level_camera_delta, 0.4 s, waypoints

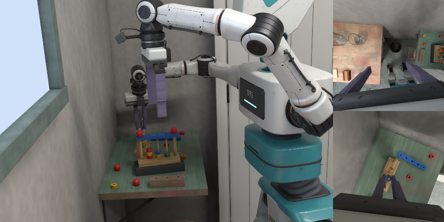R -154 636 1924, -4 99 17, 98 0 21, 22. L -46 335 1186, 0 100 0, -21 0 98, 128. Base. Camera 750, -2 28 96, 100 6 0

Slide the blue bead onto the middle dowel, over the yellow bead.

R500550500500500500478 L500500500 B500500500
